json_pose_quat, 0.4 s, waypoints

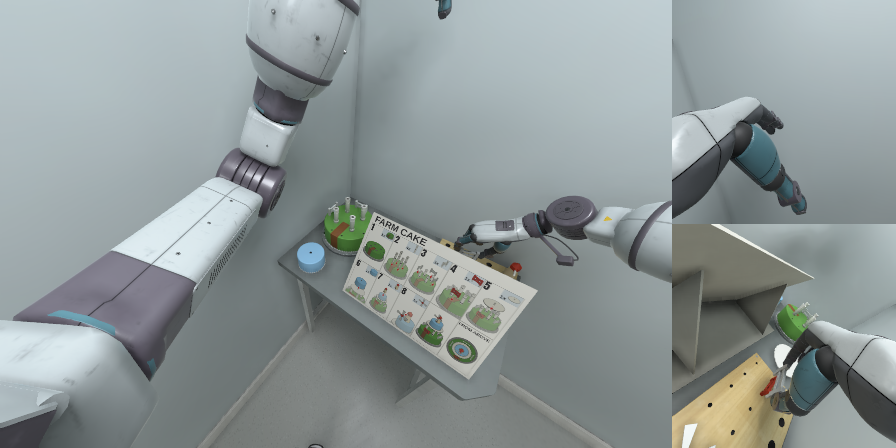R 617 -359 119, 20 6 -98, 21 97 10, 32, tips 21 22 153, 22 94 154, 9 55 79. L 732 -120 720, 38 -55 -74, -79 22 -57, 119, tips 22 14 152, 30 -130 154, 6 -130 154. Base. Camera 123 10 688, 70 9 -71, 13 -99 0
{"right": {"position": [0.617, -0.359, 0.119], "rotation": [0.099, 0.113, 0.988, 0.041], "gripper": 0.032, "thumb": [0.021, 0.022, 0.153], "index": [0.022, 0.094, 0.154], "middle": [0.009, 0.055, 0.079]}, "left": {"position": [0.732, -0.120, 0.720], "rotation": [0.008, -0.510, 0.782, -0.359], "gripper": 0.119, "thumb": [0.022, 0.014, 0.152], "index": [0.030, -0.130, 0.154], "middle": [0.006, -0.130, 0.154]}, "base": [0.000, 0.000, 0.000]}

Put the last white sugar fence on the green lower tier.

{"right": {"position": [0.653, -0.223, 0.147], "rotation": [0.088, -0.132, 0.985, 0.067], "gripper": 0.017, "thumb": [0.022, 0.036, 0.151], "index": [0.023, 0.080, 0.152]}, "left": {"position": [0.732, -0.119, 0.719], "thumb": [0.021, 0.013, 0.152]}}
